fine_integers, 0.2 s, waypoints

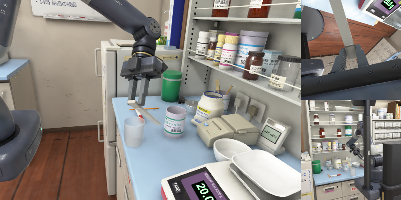R 463 -66 214, -24 -58 -78, 68 -67 29, 25. Camera 355 -556 425, 27 89 -38, 96 -26 6
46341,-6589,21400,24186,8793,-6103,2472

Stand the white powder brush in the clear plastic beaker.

47596,-4335,24049,21143,10754,-8241,45
